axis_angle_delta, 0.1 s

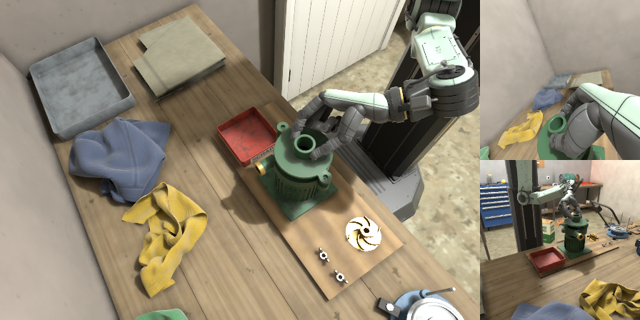R 501 108 211, 81 11 -58, 16 -99 4, 20, tips 18 30 148, 20 84 150, 8 53 76, -14 51 68. Camera 740 350 756, -16 -45 -88, -87 48 -8

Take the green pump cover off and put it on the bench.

position: 1.0 0.6 1.8; rotation: 0.13 -0.89 0.44 0.5; gripper: 0.5; thumb: 0.7 4.0 -1.6; index: 0.8 -4.1 -1.7; middle: 0.0 0.0 0.0; ring: 0.0 0.0 0.0
